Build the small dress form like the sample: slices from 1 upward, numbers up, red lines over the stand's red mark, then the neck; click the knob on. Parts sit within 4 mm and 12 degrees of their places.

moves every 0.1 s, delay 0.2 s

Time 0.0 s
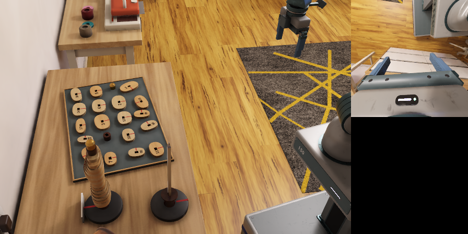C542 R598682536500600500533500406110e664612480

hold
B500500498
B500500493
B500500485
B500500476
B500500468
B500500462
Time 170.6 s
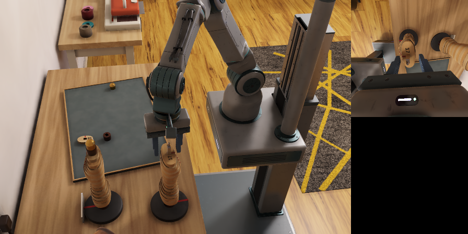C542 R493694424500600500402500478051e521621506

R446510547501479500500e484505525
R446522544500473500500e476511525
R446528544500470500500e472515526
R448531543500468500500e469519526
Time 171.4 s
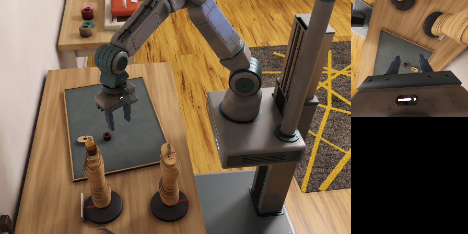C542 R454704459500600499433500426051e506628528

R453542539500467501500
R454544538500468500500
R456545536500470500500
R462544531500474501500
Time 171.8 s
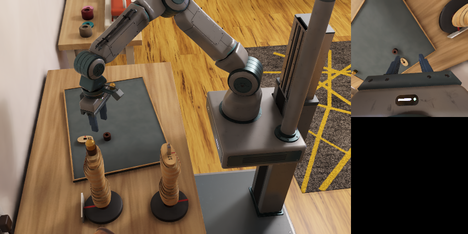C542 R437719473500600500468500405051e493641538

R469540525500480501500e481535513
R481532515500488501500
R491524506
R498512501
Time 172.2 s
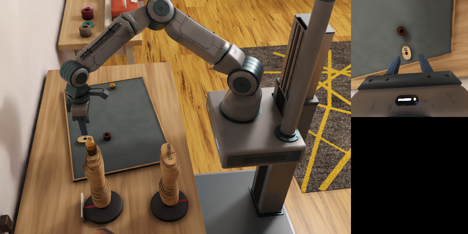C542 R419739488501600500510499401051e482657544

hold
hold
hold
hold
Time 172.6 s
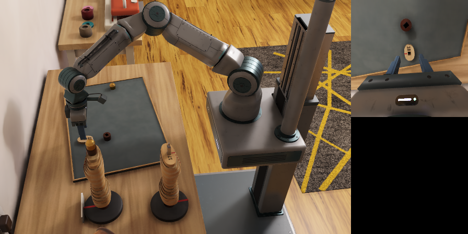C542 R416746490500600500515500401051e480661545

hold
R501499500
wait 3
R500508500
R500516500
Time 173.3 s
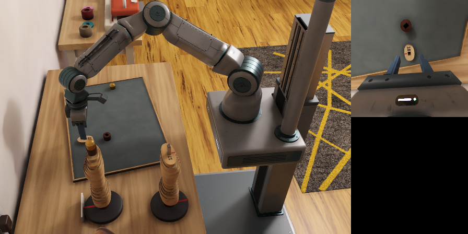C542 R417745490500600500514500401051e481660545

R500521500
R500520500
R500515500
R500510500
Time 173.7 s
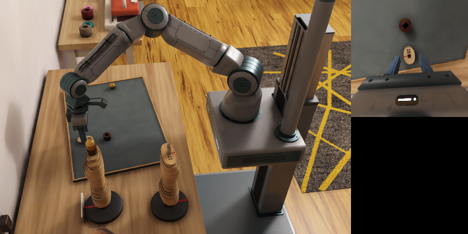C542 R417751490500600500514500401051e479663545

hold
hold
R500500500
R500500500500500500477e499503502
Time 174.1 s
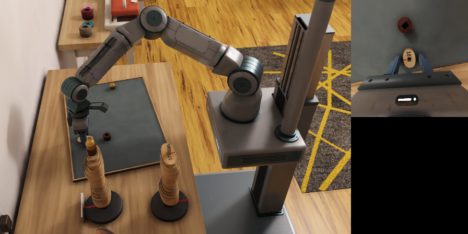C542 R417755490500600500514500401051e478665545

hold
hold
hold
hold
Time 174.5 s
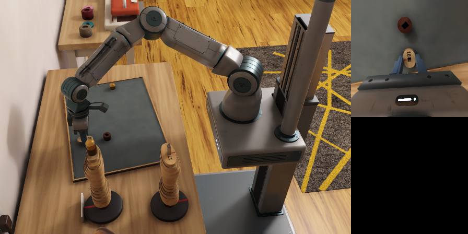C542 R417755490500600500514500401032e478665545

hold
R500488500
R502475499500501500500
R508455496500505500500
R516442491500510500500e519466497
R525434484500515500500e524460494
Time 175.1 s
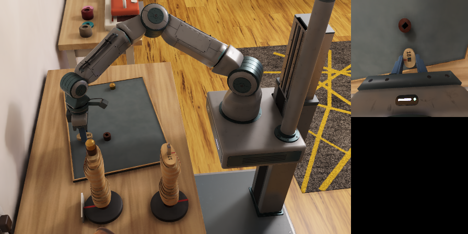C542 R417749490500600500513500401032e479663545

R533435479500519499500e527459491
R538439475500522499500e530458487
R541442474500524499500e533460484
R544445472500525499500e535462482
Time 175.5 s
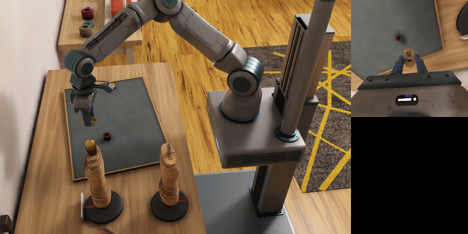C542 R428722483500600500490500400032e489647543

R546447470500526499500e537465481
R549450469500528499500e538467479
R550453468500529499500e539471478
R552458466500530499500e539474477
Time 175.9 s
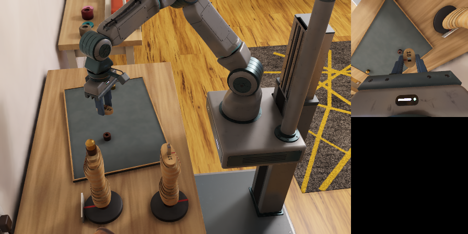C542 R445700471500600500456500410032e503631536

R555465464500531500500e539477477
R558476463500533500500
R559486462500533500500
R555494464500530499500
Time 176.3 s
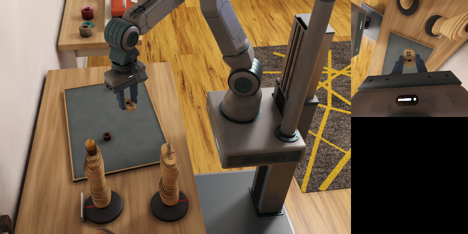C542 R467683457499600500422500437032e520620527

R548498469499525499500
R535500478499517499500
R523500485500509500500
R511500492500503500500
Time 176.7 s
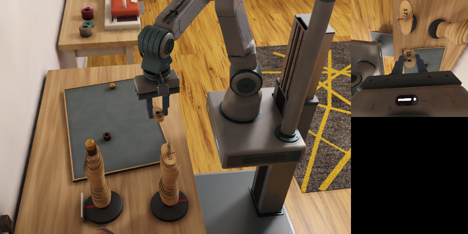C542 R488681443500600500404500472032e533615519

hold
hold
hold
hold
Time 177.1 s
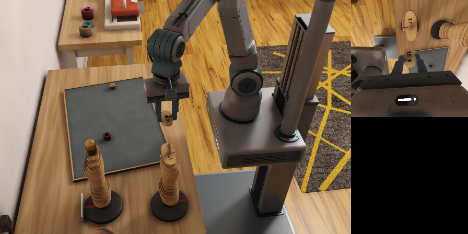C542 R493681440500600500403500477032e535614517

hold
R501499491
R502499479e479508492
R503501465e469513482
R504503458e468516474
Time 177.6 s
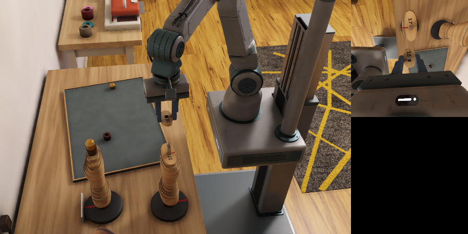C542 R493681439500600500403500477032e534614517

R504506463e476515475
R503509475
R501511489499501500500
R500512497
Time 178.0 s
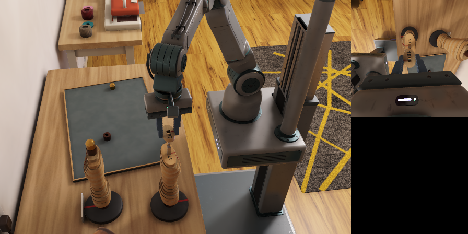C542 R494682424500600501403500477032e522620507

R499513500
R500513500
R500514500
R500515500
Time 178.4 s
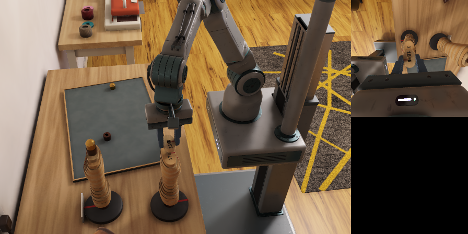C542 R494687421500600500403500477032e520622505

R500514500
R500511500500500500515
R500507501
hold
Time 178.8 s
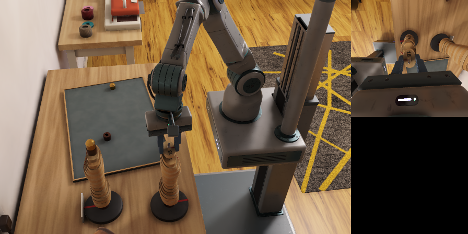C542 R494693421500600500403500477032e519622505

hold
R500499500
hold
hold
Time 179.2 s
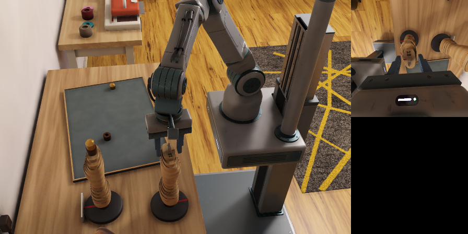C542 R494695421500600500403500477047e519623505

hold
R498491507
R493482516e506494514
R480478532500499500500e509491524
R467483546500497500497e510490530
R457500555500494500500e506493531
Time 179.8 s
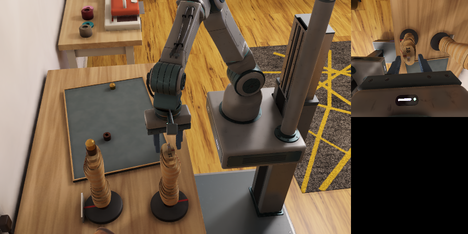C542 R493691424500600500403500477047e520621507

R454516556500491500500e498498529
R453529555501488500500e490503527
R455535552501487500500e485507526
R457539551500487500500e480511525
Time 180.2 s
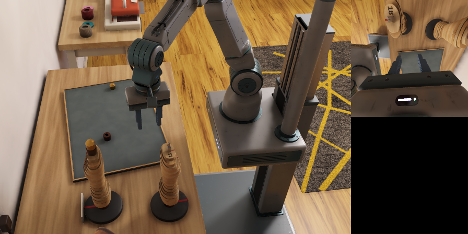C542 R478690444500600499405500470044e523619519

R458541550500487500500e477514525
R458544549500487500500e474517526
R459546547500488501500e472521525
R461548545500488501500e470524525
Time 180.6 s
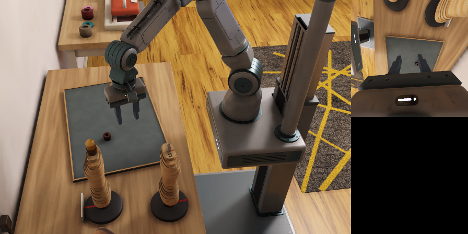C542 R460706466500600500412500453044e515623530

R463549544500488501500e470527524
R467548538500490500500e472528521
R474545530500492500500e476526516
R484535518e483519509
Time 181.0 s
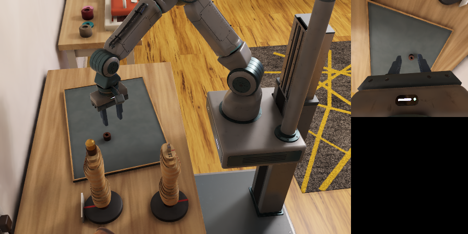C542 R444725484500600500422500438044e503632541

R492524508500498501500e489512504
R498512502
hold
hold
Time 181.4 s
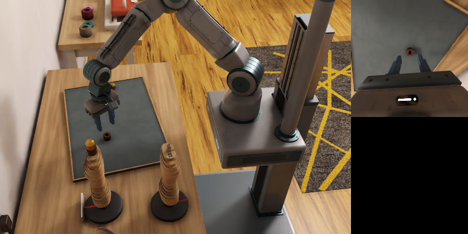C542 R436741493501600500427500432044e495641545

hold
R499510500
R499520500
R499526500
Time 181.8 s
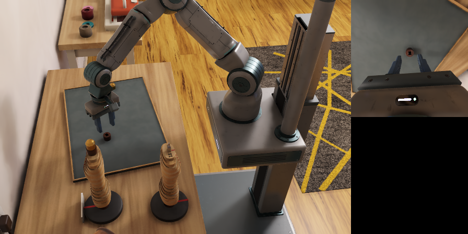C542 R436742493500600500427500432044e495641545

R500525499
R501520499
R500512500e495507501
R500505500e497504502
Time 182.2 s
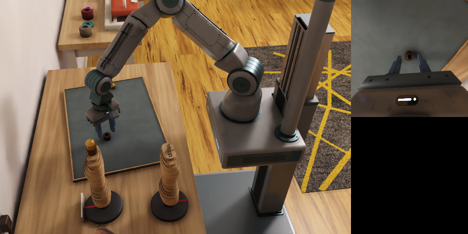C542 R436751493500600500427500432044e491645544

Re499502501
hold
R500500500500500500479
hold
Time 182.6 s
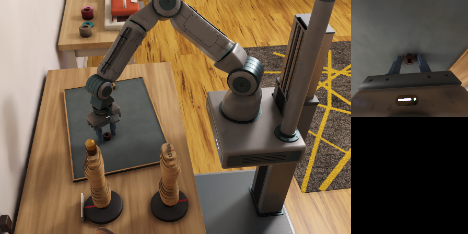C542 R436754493500600500427500432044e489647544

hold
hold
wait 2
R500488500
R501474500
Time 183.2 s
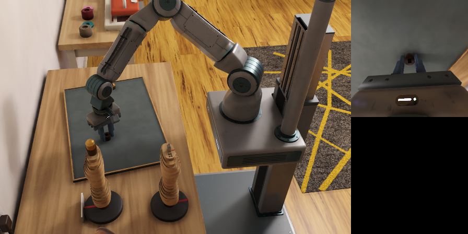C542 R436754493500600500427500432027e489647544

R506453495500501500500e519477500
R512440489500502500500e526471497
R519432481501504500500e531467491
R525433475501505500500e533468487
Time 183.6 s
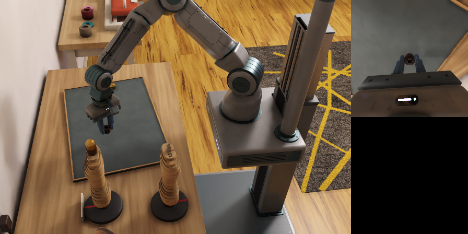C542 R437741492500600500426500433027e494642544

R530435470500505500500e534470484
R532438468500506499500e534473482
R535440466500506499500e533477480
R536443463500506499500e531480479
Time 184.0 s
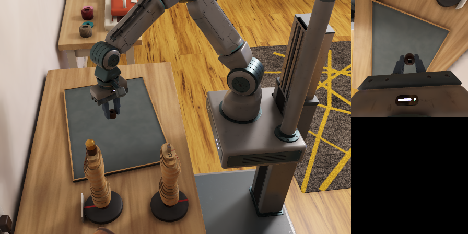C542 R448714481499600500422499438027e507629540

R539447460500507499500e529482478
R542451458500508499500e526485478
R546461454500508500500e522489478
R549472451500508500500
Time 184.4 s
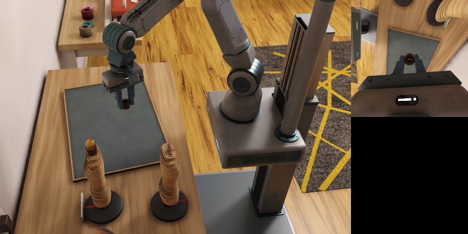C542 R463690466500600500416500446027e521620531

R547485453500508500500
R542494458500507499500
R530499469
R519500480499502500500
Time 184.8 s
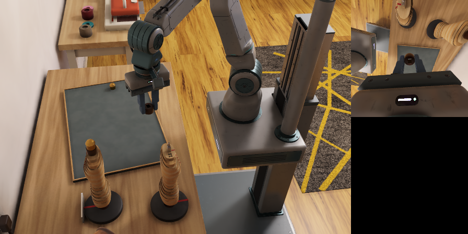C542 R482680447500600500410500456027e529616522

R509501491
R504500497
hold
hold
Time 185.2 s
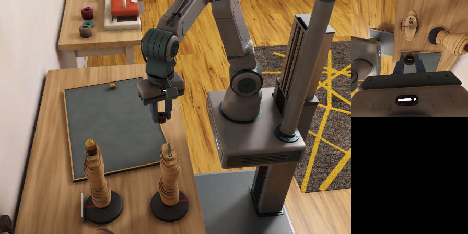C542 R489680439500600500409500458027e529616518

hold
hold
R503500490
R507500479500501500500e484507489
R511501465e477512480
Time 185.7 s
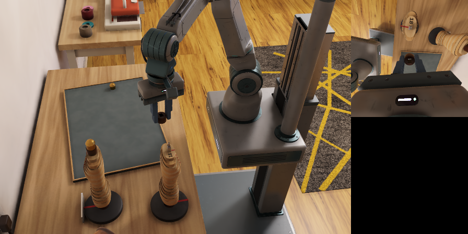C542 R489680439500600500409500458027e529616518

R512503459
R511507465
R507511478
R503512492
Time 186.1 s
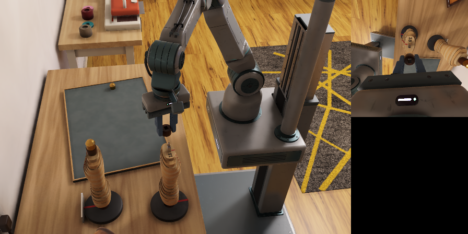C542 R493681425500600500409500459027e522620510

R501513498
R500513500
R500514501
R500513501
